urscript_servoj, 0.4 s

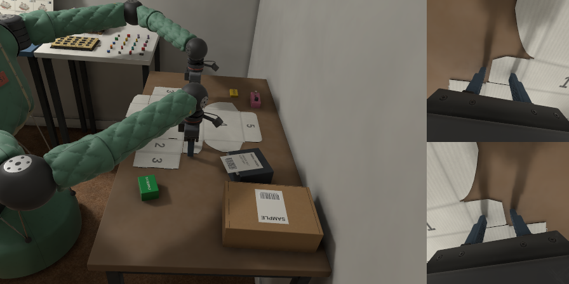R joints 90 44 -87 95 92 -90 52, 838 -214 19, 0 7 -100, -1 -100 -7, 50. L joints 95 38 -94 94 96 -85 54, 842 142 22, 0 -7 -100, -1 -100 7, 50. Torso joints 458. Base. Camera 831 -1079 704, 8 79 -60, 100 -3 9
servoj([1.5699, 0.7688, -1.5160, 1.6591, 1.6110, -1.5664, 0.9058]) # right
rq_move(138) # right
servoj([1.6635, 0.6647, -1.6439, 1.6349, 1.6718, -1.4867, 0.9505]) # left
rq_move(140) # left
set_torso([0.458])
set_base([0.000, 0.000, 0.0000])

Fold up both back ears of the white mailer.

servoj([1.5568, 0.7491, -1.5167, 1.6538, 1.6004, -1.5580, 0.9197]) # right
servoj([1.6500, 0.6449, -1.6447, 1.6286, 1.6623, -1.4789, 0.9639]) # left
set_base([0.000, 0.000, -0.0002])
